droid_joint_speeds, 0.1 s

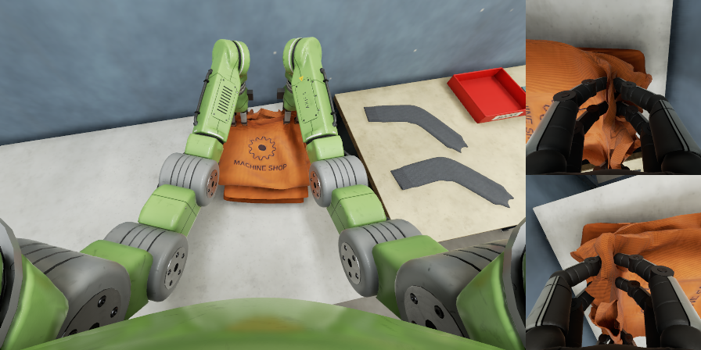R joints -11 26 32 52 133 128 -36, 637 -94 138, 12 0 -99, -99 -1 -12, 3, tips 19 -11 145, 18 8 144, -18 8 145, -18 -9 145. L joints -13 24 38 44 135 123 -30, 636 77 132, 12 0 -99, 99 1 12, 1, tips 19 5 147, 18 -12 148, -18 -10 148, -18 9 148. Torso joints 748. Base. Head 0 63. Camera 98 0 774, 45 0 -89, 0 -100 0

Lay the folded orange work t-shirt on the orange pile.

[0.01, -0.01, 0.02, 0.01, -0.02, 0.04, -0.03, 1.00, 0.000, 0.000, 0.000, 0.000, 0.000, 0.000, 0.000, 0.000, 0.000, 0.000, 0.000, 0.000, 0.00, 0.01, 0.00, 0.00, -0.01, 0.02, -0.01, 1.00, 0.000, 0.000, 0.000, 0.000, 0.000, 0.000, 0.000, 0.000, 0.000, 0.000, 0.000, 0.000, 0.000, 0.000, 0.000, 0.00, 0.00, 0.00]
